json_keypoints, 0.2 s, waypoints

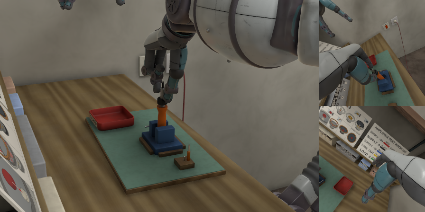R 535 -450 315, 0 0 -100, 100 0 0, 119, tips 21 -14 152, 30 130 154, 6 130 155. L 491 -204 149, 0 -11 -99, 4 99 -11, 13, tips 21 -34 153, 23 -82 155, 9 -54 93. Camera 963 510 451, -51 -78 -37, -84 54 2
{"right": {"points": [535.0, -449.8, 435.0, 465.5, -449.8, 315.0, 604.5, -449.8, 315.0], "thumb": [21.3, -13.5, 151.9], "index": [30.0, 129.6, 153.6], "middle": [5.7, 130.2, 154.5]}, "left": {"points": [491.1, -191.6, 268.6, 491.1, -187.8, 147.6, 490.0, -220.7, 151.1], "thumb": [21.4, -34.3, 153.0], "index": [22.9, -81.6, 155.1], "middle": [8.7, -53.9, 92.6]}}

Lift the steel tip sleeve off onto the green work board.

{"left": {"points": [490.4, -190.9, 267.6, 490.4, -188.8, 146.8, 489.3, -218.3, 149.9], "thumb": [21.4, -35.3, 153.0], "index": [22.9, -78.6, 154.1], "middle": [8.6, -53.9, 92.7]}}
